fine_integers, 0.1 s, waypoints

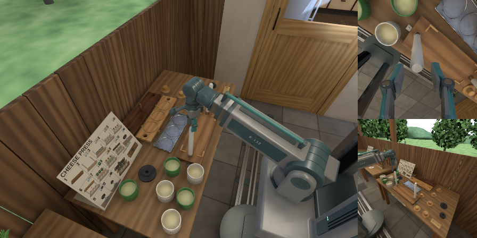R 506 -133 309, 0 0 -100, 64 -77 0, 44. Base. Camera 328 480 1030, 25 -64 -73, -93 -36 -1
50595,-13257,30850,29505,10730,-32,4436,0,0,0

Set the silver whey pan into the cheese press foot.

52378,-17628,31140,28174,13837,-5,1733,-1,0,0
